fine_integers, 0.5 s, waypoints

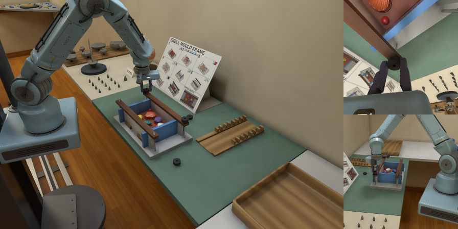R 502 63 122, 0 0 -100, -99 17 0, 27. Base. Camera 265 -961 657, 29 78 -55, 94 -35 0
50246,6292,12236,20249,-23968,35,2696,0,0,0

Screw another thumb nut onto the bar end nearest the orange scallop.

51208,7477,12127,4325,-31070,-4,0,-2,12,0
